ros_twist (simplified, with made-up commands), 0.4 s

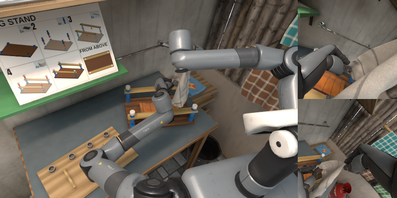R 566 -83 1241, 8 -20 -98, 56 -80 21, 0, tips 15 42 124, 24 52 125, 6 51 125, -13 48 120. L 640 -53 1083, 40 -82 -41, -90 -44 0, 0, tips 16 -38 124, 24 -50 125, 6 -48 125, -13 -48 121. Base. Camera -51 303 1730, 66 -23 -71, -27 -96 7

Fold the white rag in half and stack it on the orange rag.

right_twist: {linear: {x: 0.003, y: -0.003, z: -0.001}, angular: {x: 0.00, y: 0.00, z: 0.05}}
right_gripper: {position: 0.000}
right_thumb: {thumb_x: 0.000, thumb_y: 0.000, thumb_z: 0.000}
right_index: {index_x: 0.000, index_y: 0.000, index_z: 0.000}
right_middle: {middle_x: 0.000, middle_y: 0.000, middle_z: 0.000}
right_ring: {ring_x: 0.000, ring_y: 0.000, ring_z: 0.000}
left_twist: {linear: {x: 0.002, y: 0.007, z: 0.007}, angular: {x: 0.04, y: -0.01, z: -0.04}}
left_gripper: {position: 0.000}
left_thumb: {thumb_x: 0.000, thumb_y: 0.000, thumb_z: 0.000}
left_index: {index_x: 0.000, index_y: 0.000, index_z: 0.000}
left_middle: {middle_x: 0.000, middle_y: 0.000, middle_z: 0.000}
left_ring: {ring_x: 0.000, ring_y: 0.000, ring_z: 0.000}
cmd_vel: {linear: {x: 0.000, y: 0.000}, angular: {z: 0.000}}
